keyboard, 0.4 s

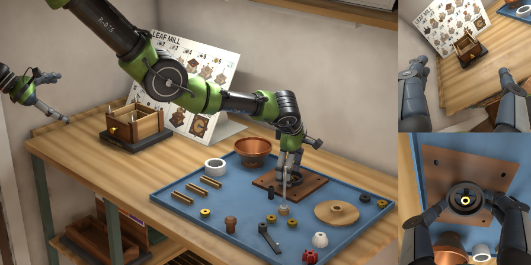R 229 848 1467, 0 100 -1, -49 -1 -87, 63, tips 0 -39 145, 12 40 146, -12 41 146. L -415 669 1621, 68 46 57, 29 54 -79, 126, tips 0 75 145, 12 -74 147, -12 -74 147. Base. Camera 880, -1 44 90, 100 3 0

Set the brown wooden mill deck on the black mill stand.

R> d1 r32 w1 q1 x15
